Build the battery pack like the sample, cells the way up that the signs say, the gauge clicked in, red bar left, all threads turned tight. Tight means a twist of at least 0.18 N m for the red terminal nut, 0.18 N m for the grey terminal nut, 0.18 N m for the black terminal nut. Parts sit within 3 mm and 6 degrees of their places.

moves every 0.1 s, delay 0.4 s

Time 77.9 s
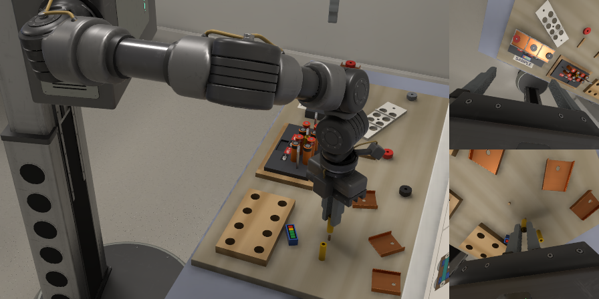C537 R551722488500600500562500422011e506622458 L564674618500600500484500401110e524592664

R500486567500494500500e514490550
R500485567500494500500e512491552
R500486566500494500500e509493552
R500486566501494500500
R500487566501494500500
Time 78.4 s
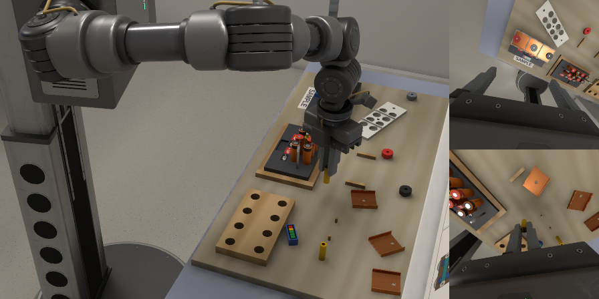C537 R551712515500600500569500427011e512616475 L564674619500600500484500401110e524592664

R500486565500494500500
R500487559500494500500
R500491549500495500500
R500501534
R500511520
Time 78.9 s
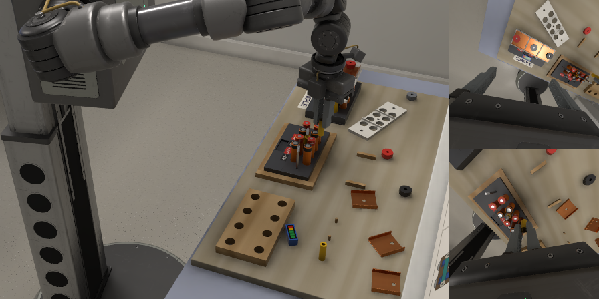C537 R551705547500600500576500435011e517613501 L564674619500600500484500401110e524592664

R500513508
R501509502
R500505500
R499504500500499500500
R499503500
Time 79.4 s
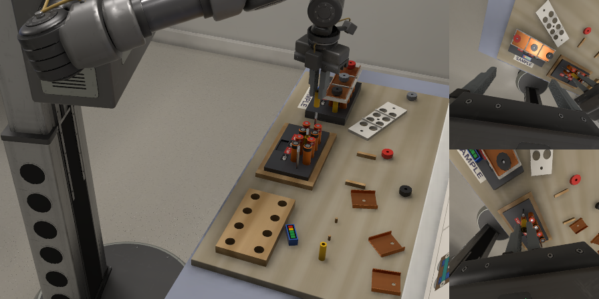C537 R551703569499600500580500440011e516614522 L564674619500600500484500401110e524592664

hold
hold
hold
hold
R501501499501500499500
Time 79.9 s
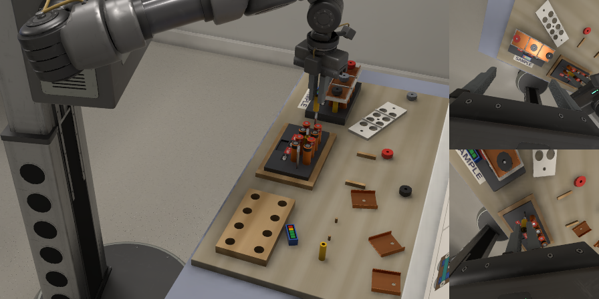C537 R551706570499600500580500440011e516616523 L564674619500600500484500401110e524592664

R502502499
R501504499501500500500
R501507500
R500516500
R500525500
R499532500
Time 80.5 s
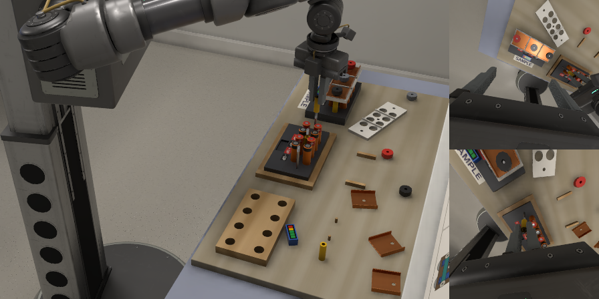C537 R552707569500600501580500440011e517616522 L564674619500600500484500401110e524592664

R500532500
R500526500
R500516500
R500507500
hold
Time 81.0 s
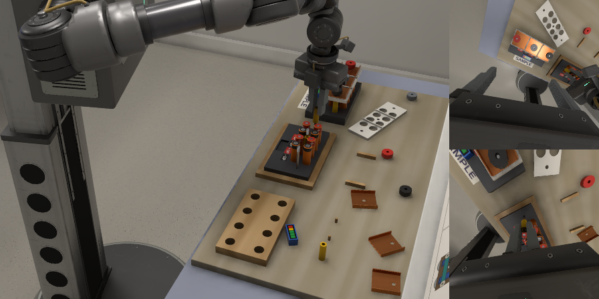C537 R552716569500600501580501440011e518623522 L564674619500600500484500401110e524592664

hold
hold
R500501499500500500507
hold
hold
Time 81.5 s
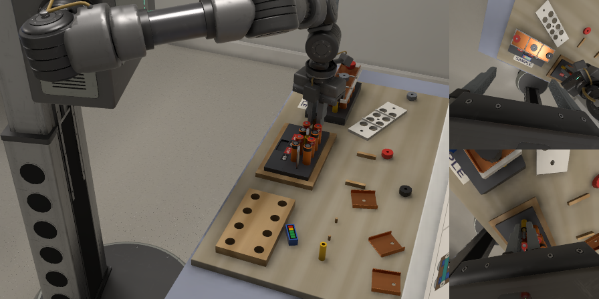C537 R552723569500600501580501440011e518628523 L564674619500600500484500401110e524592664

hold
R500493500
R500481500
R500469498500500500508
R499464493
R498469480
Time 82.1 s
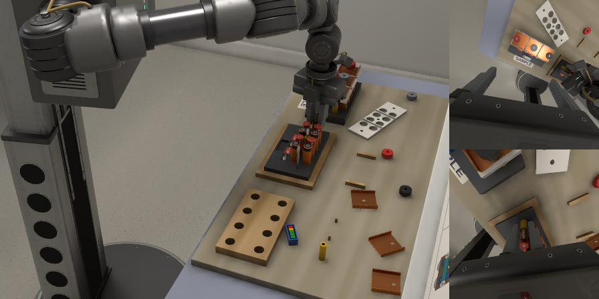C537 R552724569500600501580501440018e518628523 L564674619500600500484500401110e524592664

R497483463
R497496446
R497504437
R496505432e496494440
R495506432
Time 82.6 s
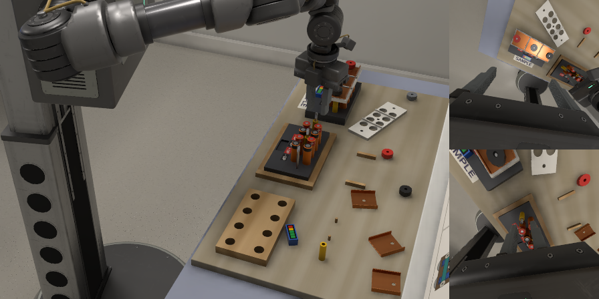C537 R552711566500600501580501441026e518619519 L564674619500600500484500401110e524592664

R495505433
R495505432
R496505433
R496506432499500500500
R496505433
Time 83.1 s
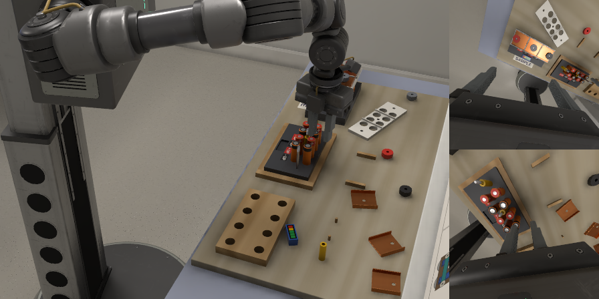C537 R550711537500600501580501441026e516615491 L564674618500600500484500401110e524592664

R495505433e479499458
R496505434e478501460
R496505437e478509461
R497506446e481513467
R497509458e486511477
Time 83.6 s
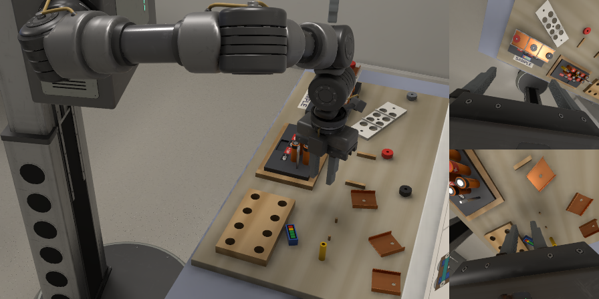C537 R547714504500600501580500441026e508616466 L564674618500600500484500401110e524592664

R498512473
R499514488
R500513497
hold
hold
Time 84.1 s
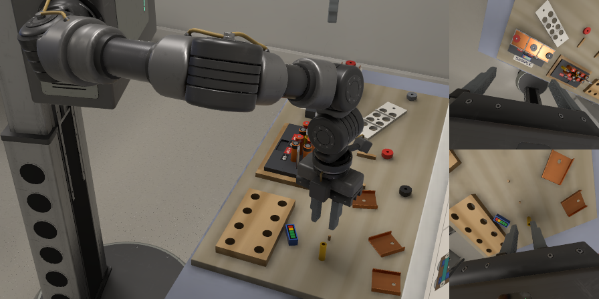C537 R545717476500600501580500441026e498619448 L564674618500600500484500401110e524592664

hold
hold
hold
hold
R500509501
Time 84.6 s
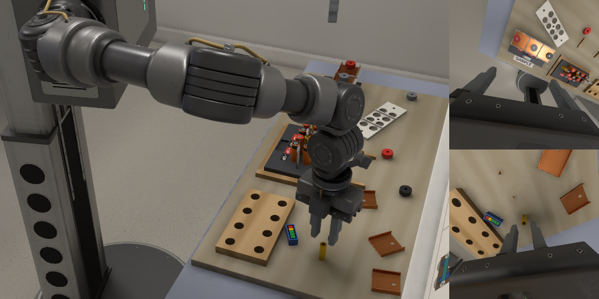C537 R545722473500600500580500441026e498622447 L564674618500600500484500401110e524592664

R500517501
R500520501
R500516500500500500483
R500509500
R500504500
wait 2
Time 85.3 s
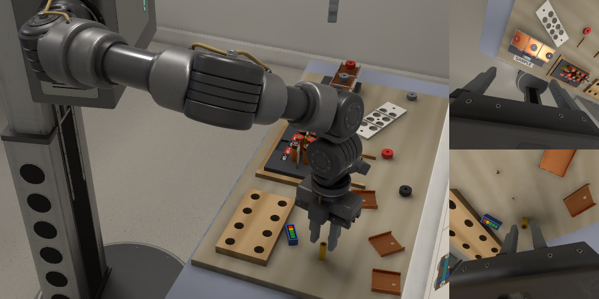C537 R545727473500600500580500441026e499625448 L564674618500600500484500401110e524592664

R500500500500500500497
R500500500500500500497
R500500500500500500497
R500500500500500500497
R500500500500500500497
R500500500500500500497
R500500500500500500497
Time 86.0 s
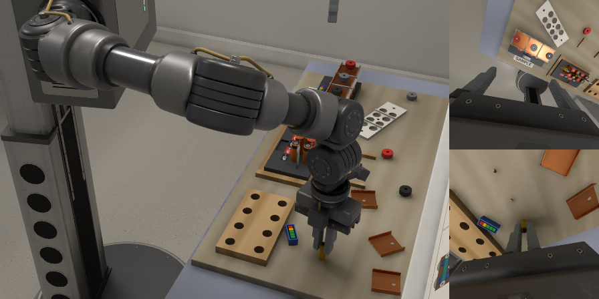C537 R545729473500600500580500441011e499627448 L564674618500600500484500401110e524592664

R500500500500500500497
R500498501500500500497
R500487501500500500497
R499473504500500500497
R498460515
R496456530499500500497
R495463549
R493475563e516481531
R492483570
R492484571
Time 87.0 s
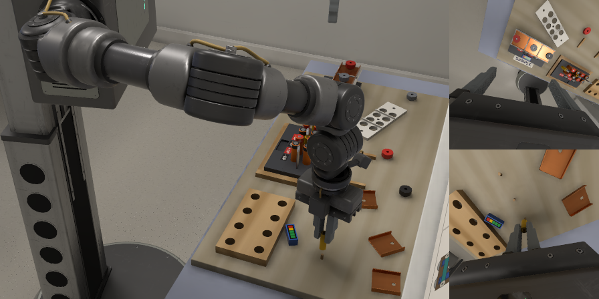C537 R545720475500600500580500440011e498622448 L564674618500600500484500401110e524592664

R491485570
R492485569
R492486565
R493489558
R495499543e509497533
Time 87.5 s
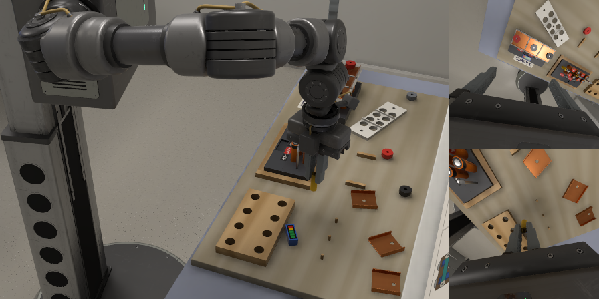C537 R542707504500600499580500441011e506613462 L564674619500600500484500401110e524592664

R497508528501500500500
R499511513
R499510504
R500507499
R500505499
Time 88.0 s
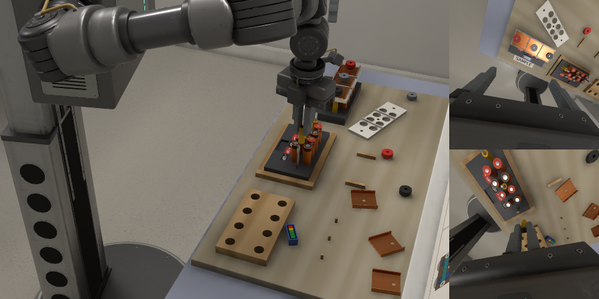C537 R539702534500600499580500441011e513610483 L564674619500600500484500401110e524592664

hold
R500501500
hold
hold
R500501500
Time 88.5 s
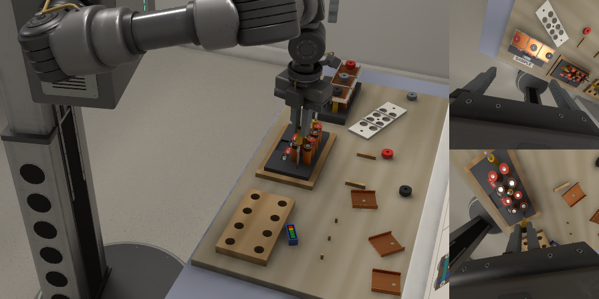C537 R539706537500600500580500440011e515613486 L564674618500600500484500401110e524592664

R500502500501500500500
R499504500
R499507500
R499516500
R500525500
R500532500
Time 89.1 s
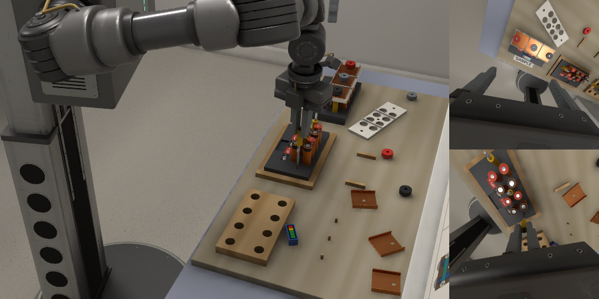C537 R539707537500600500580500441011e515613486 L564674619500600500484500401110e524592664

R500533500
R500526500
R500516500
R500507500
hold
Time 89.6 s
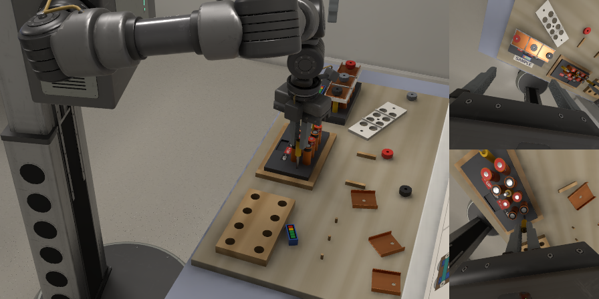C537 R539716537500600501580501440011e516620486 L564674619500600500484500401110e524592664

hold
hold
R499500500500500500506
hold
hold
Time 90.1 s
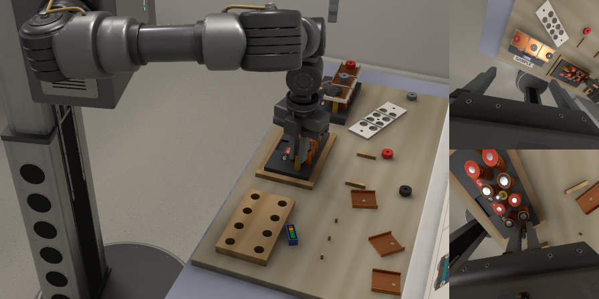C537 R539723537500600501580501441011e517625487 L564674618500600500484500401110e524592664

R500500500
R500493500
R500482500
R500473498500499499508
R500472496500498500500
R498481485500494500500
R496494469500488500500
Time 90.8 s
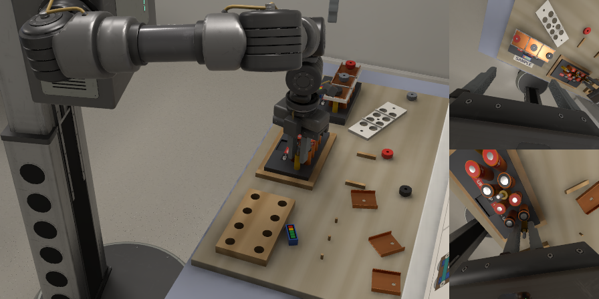C537 R539723537500600501580501441017e517625487 L564674618500600500484500401110e524592664

R494505453500482500500
R493511440500476501500e484498456
R492513434500473501500
R491512431499472500500
R491511435499474500500
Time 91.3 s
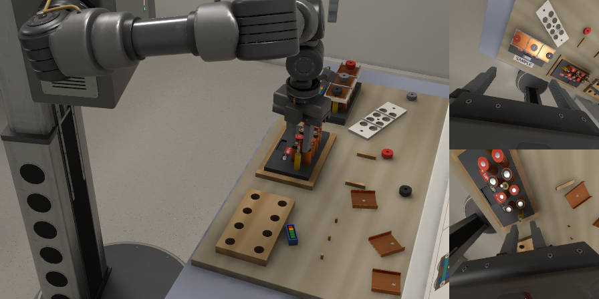C537 R538713532500600501585500447025e514617481 L564674619500600500484500401110e524592664

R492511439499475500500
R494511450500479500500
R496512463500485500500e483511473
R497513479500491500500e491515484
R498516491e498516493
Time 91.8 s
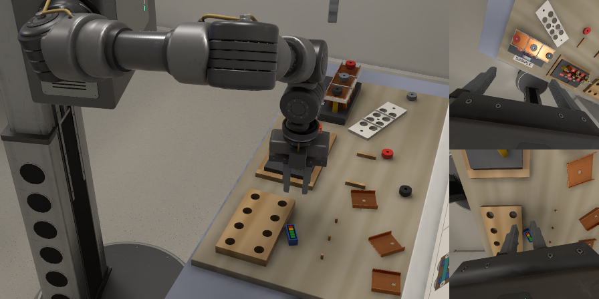C537 R534719501500600500599500487025e504617458 L564674618500600500484500401110e524592664

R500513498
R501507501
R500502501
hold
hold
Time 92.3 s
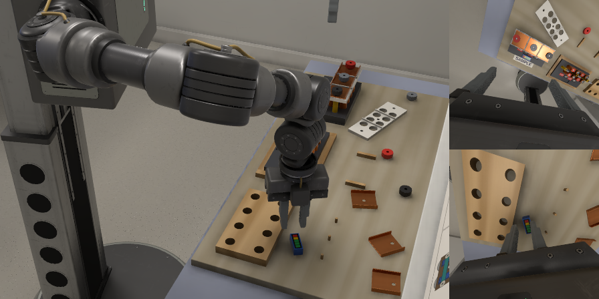C537 R532725485500600500599500510025e497623446 L564673618500600500484500401110e524592664

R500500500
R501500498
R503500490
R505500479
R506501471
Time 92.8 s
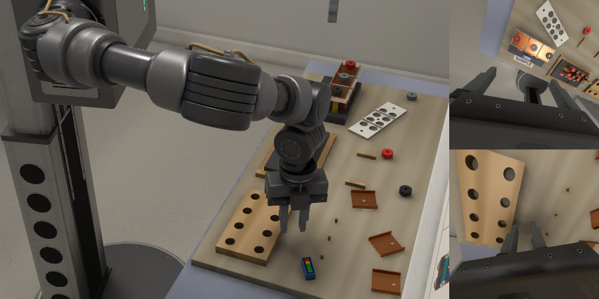C537 R532727485500600500599500510025e498624447 L564674618500600500484500401110e524592664

R507502467e489506487
R508502466e487510484
R508501466
R507503472
R504507480
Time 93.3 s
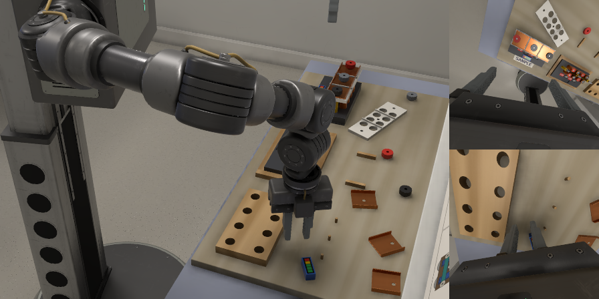C537 R534727478500600500600500510025e495624444 L564674619500600500484500401110e524592664

R502512490
R501513497499500500485
R500510500
R499506500
hold
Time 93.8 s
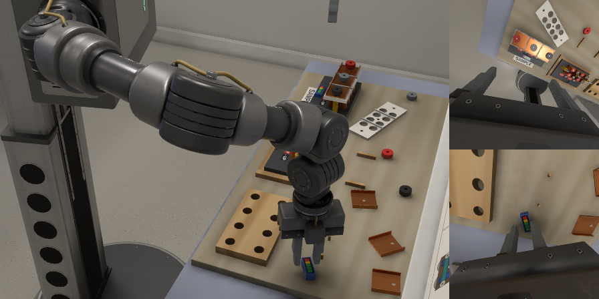C537 R537729464500600500599500510025e491628438 L564674618500600500484500401110e524592664

hold
hold
hold
hold
R497500500500500501520
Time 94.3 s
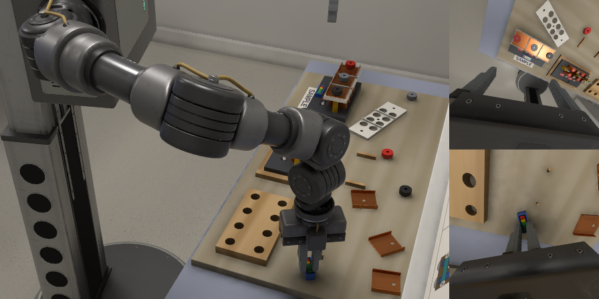C537 R538731463501600500600499510011e491629439 L564674619500600500484500401110e524592664

R498493501
R501490503500499501500
R503490506500498500500
R502494506500498500500
hold
hold
